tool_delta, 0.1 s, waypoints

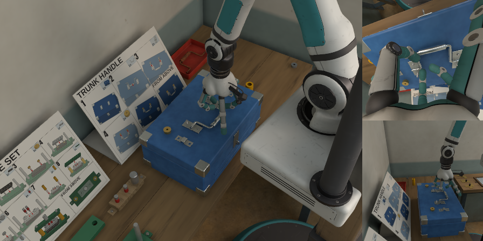R 70 1023 951, 0 100 0, -97 0 25, 29, tips 0 -22 133, 113 -36 129, 13 18 133, -13 18 132, -113 -37 129. Base. Camera 1213, -4 75 66, 100 5 0

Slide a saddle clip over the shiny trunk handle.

R470500500500500457501t500501499i500500500m499499500r501499500l500500500 B500500500
